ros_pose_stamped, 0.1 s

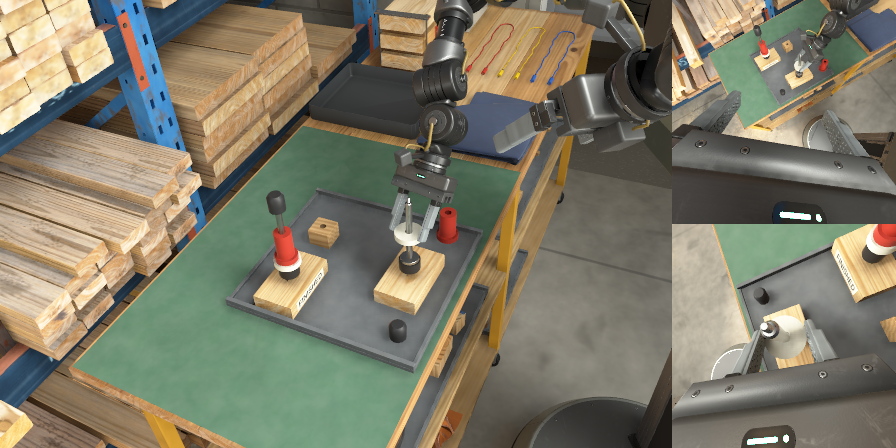R 489 -211 159, 41 44 -79, 73 -68 0, 54. L 383 104 560, 36 -58 -73, -93 -28 -24, 110. Camera 648 690 982, -2 -75 -66, -99 10 -9
right_pose: {position: {x: 0.4887, y: -0.2107, z: 0.1592}, orientation: {x: -0.869, y: -0.376, z: -0.294, w: 0.128}}
right_gripper: {position: 0.0536}
left_pose: {position: {x: 0.3831, y: 0.1039, z: 0.5602}, orientation: {x: 0.721, y: -0.588, z: 0.346, w: 0.118}}
left_gripper: {position: 0.1100}

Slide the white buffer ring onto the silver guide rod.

right_pose: {position: {x: 0.4880, y: -0.2112, z: 0.1201}, orientation: {x: -0.869, y: -0.376, z: -0.295, w: 0.128}}
right_gripper: {position: 0.0451}
left_pose: {position: {x: 0.3832, y: 0.1041, z: 0.5602}, orientation: {x: 0.721, y: -0.588, z: 0.347, w: 0.118}}
